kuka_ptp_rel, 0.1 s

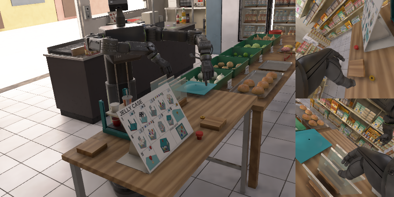R joints 95 1 -103 115 54 -57 88, 329 183 210, -17 13 -98, 73 69 -3, 20, tips 12 23 105, 17 56 105, 3 56 105, -10 56 102, -23 58 92. L joints 83 48 -84 75 83 -53 3, 654 261 228, 0 0 -100, -91 42 0, 43, tips 13 -1 104, 13 -77 105, 5 -36 62, -9 -34 56, -18 -33 50. Torso joints 774. Base. Camera 1938 -617 763, -86 35 -37, 40 91 -8

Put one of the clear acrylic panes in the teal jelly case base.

R: PTP_REL {A1 0.00, A2 0.10, A3 -0.01, A4 0.05, A5 0.00, A6 0.03, A7 -0.05}
R: GRIP(20.7)
L: PTP_REL {A1 0.00, A2 -0.09, A3 0.00, A4 0.04, A5 -0.10, A6 -0.01, A7 0.16}
L: GRIP(43.4)
